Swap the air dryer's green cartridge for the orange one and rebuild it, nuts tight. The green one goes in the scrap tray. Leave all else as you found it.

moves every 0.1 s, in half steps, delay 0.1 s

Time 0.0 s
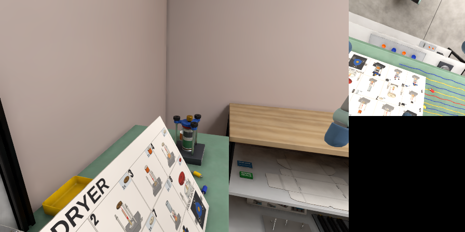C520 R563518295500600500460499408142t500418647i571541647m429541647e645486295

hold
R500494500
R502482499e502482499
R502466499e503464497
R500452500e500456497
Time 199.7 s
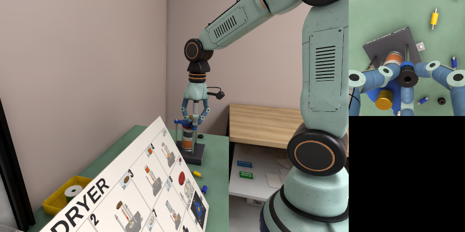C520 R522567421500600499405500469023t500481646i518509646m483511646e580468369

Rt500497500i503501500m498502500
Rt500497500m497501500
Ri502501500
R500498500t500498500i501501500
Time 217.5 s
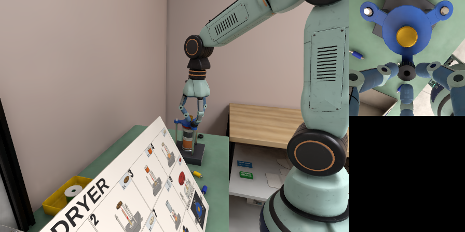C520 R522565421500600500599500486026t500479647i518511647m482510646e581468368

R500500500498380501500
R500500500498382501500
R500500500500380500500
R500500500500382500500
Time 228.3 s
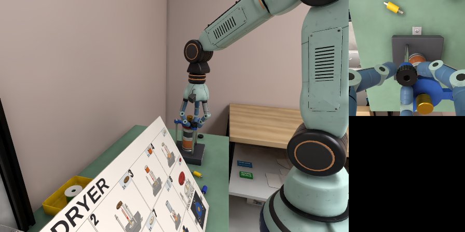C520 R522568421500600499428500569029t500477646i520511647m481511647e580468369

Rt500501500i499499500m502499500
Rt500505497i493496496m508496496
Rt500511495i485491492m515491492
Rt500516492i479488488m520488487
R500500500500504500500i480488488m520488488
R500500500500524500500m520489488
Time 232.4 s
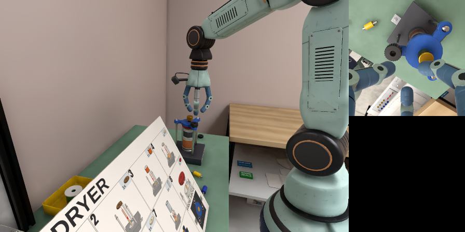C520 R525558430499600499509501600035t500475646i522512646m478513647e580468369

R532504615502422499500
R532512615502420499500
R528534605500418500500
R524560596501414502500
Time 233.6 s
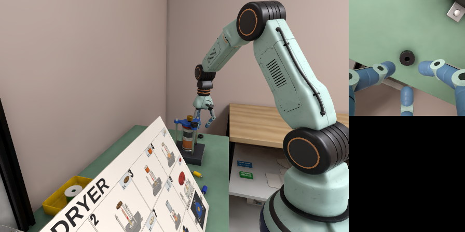C520 R537595476500600499404500526035t500475646i522512646m478513647e563485409

R501520497
hold
R500500500
hold
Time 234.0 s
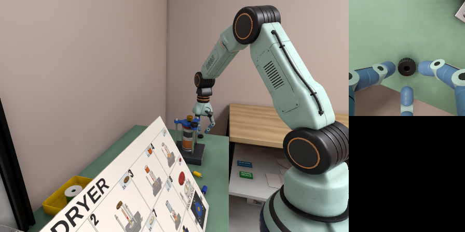C520 R537601476500600499404500527035t500475646i522512646m478513647e562486411

R500502500
R500512500
R500522500
R499526498
R499524498
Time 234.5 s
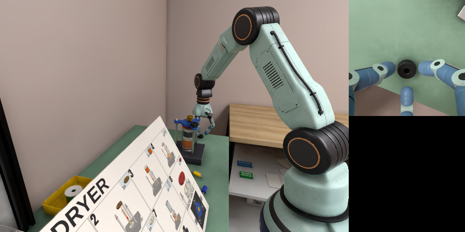C520 R537603476500600499404500527035t500475646i522512646m478513647e562487412

R500516500
hold
hold
Rt500504500i496498500m505497500
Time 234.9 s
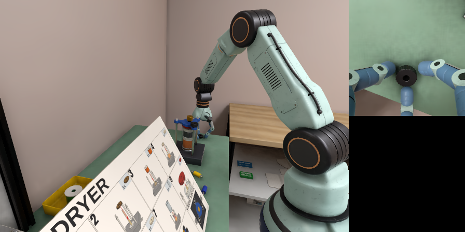C520 R537607476500600499404500527035t500475646i522512646m478513647e561489414

hold
Rt500504500i496498500m505497500
Rt500504500i496498500m505497499
Rt500502500i496498500m501499499
Rt500502499i497498498m504498498
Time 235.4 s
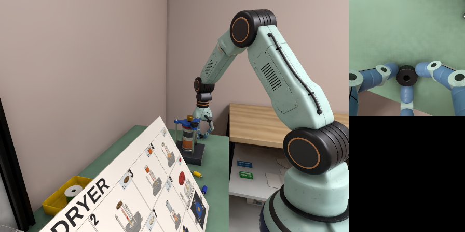C520 R537606476500600499404500527025t500479647i518510647m483510647e561489414

Rt500506497i492495495m509495495
Rt500507497i491495495m511494495
hold
Rm509494496
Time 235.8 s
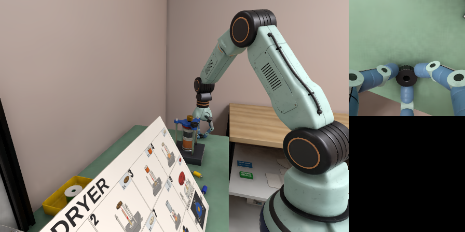C520 R537607476500600499404500527023t500480646i517509646m484510646e561489414

hold
hold
R500484500
R500466500
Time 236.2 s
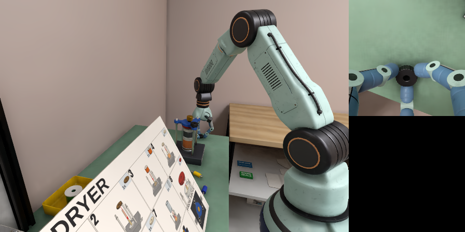C520 R537606476500600499404500527023t500480646i517509646m484510646e561489414

R500442500
R500424500
R500414500500496500500
R498414497500488500500t500508497i490496496m510493496
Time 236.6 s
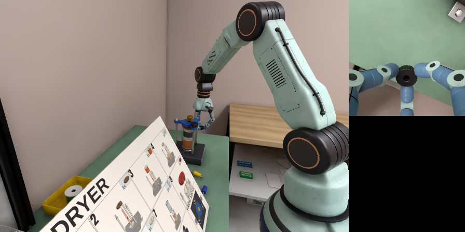C520 R537590476500600500403500526023t500480646i517509646m484510646e565483407

R493414481500462500500t500509496i489495495m511492495
R490414466500432500500t500510495i487494494m512492493
R487410456500412500500
R485414453497406499500t500509496
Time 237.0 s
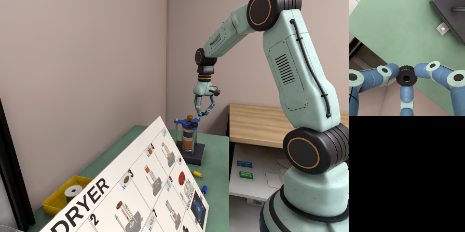C520 R536573470499600500400500490023t500480646i517509646m484509646e567478398

R484424444497402499500m512492494
R481440436500404500500
R478468427500408500500
R477490418497412499500
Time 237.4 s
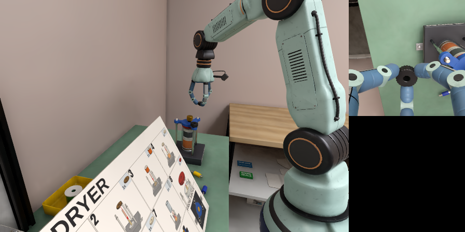C520 R531558455500600501439500421023t500480645i517509646m484509646e573471382

R479510428497428499500
R486522447498448501500
R492530472498472501500
R496532490
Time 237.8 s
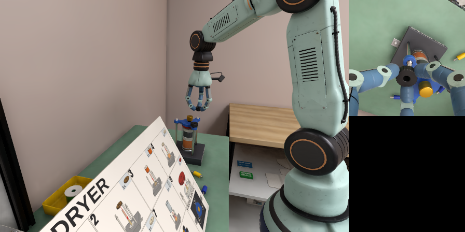C520 R528561444500600500474500403023t500480645i517509646m484509646e575470377

R499522498500498500500t500506498i492496497m508494496
R500508500500500500500
hold
hold
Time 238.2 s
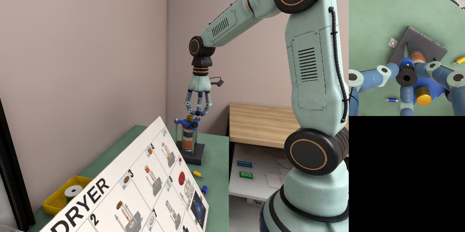C520 R528565443500600500476500403023t500480646i517509646m483509646e574470377

R500504500
R500510500
R500512500
R500512500
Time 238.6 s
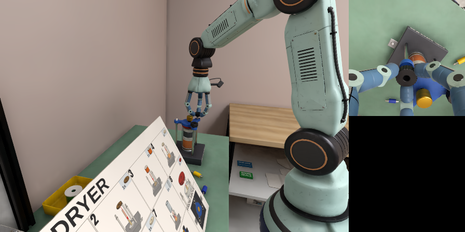C520 R528566443500600500476500403023t500480646i517509646m483509646e574470378

hold
R500502500
Rt500508496i490495495m510494495
Rt500509496i489494494m511493494
R500502500500506500500t500511495i486492493m515491493
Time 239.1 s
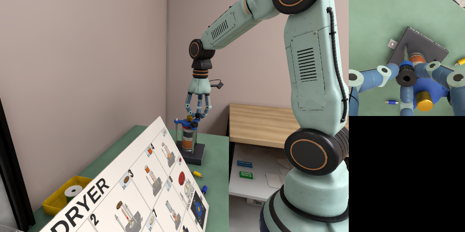C520 R528567443500600500476500403023t500480646i517509646m484509646e574470378

R500502500500538500500t500514494i483491491m518489490
R500502500500574500500t500515493i481490490m519488489
R500502500500590500500
R500502500500592500500i482491490m517488490
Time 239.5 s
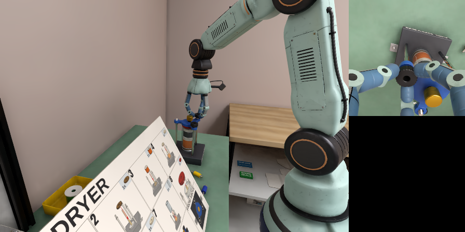C520 R528567443500600500436500423022t500481645i517509646m484509646e574470378

R500502500500596500500
R500502500500588500500t500510495i486494493m513491493
R500502500500556500500t500504499i495498498m505497498
Rt500499500i501500500m499501500
